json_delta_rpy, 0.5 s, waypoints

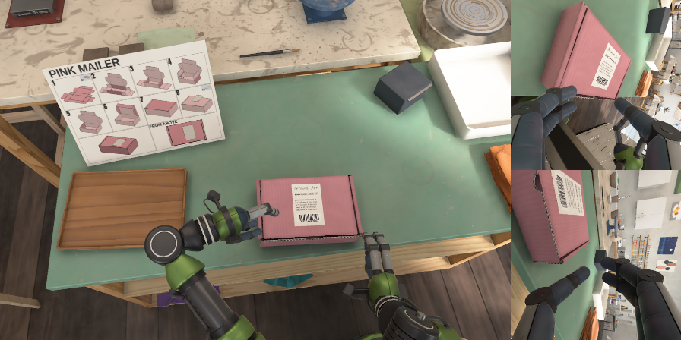R 464 -41 1014, 89 -38 -26, 24 -10 97, 15, tips 0 -17 145, 12 15 146, -12 15 147. L 611 154 1024, -1 -71 -71, -1 -71 71, 50, tips 0 34 145, 12 -33 147, -12 -33 146. Base. Camera 372 261 1828, 41 -16 -90, -42 -91 -3

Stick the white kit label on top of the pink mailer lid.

{"done": true}
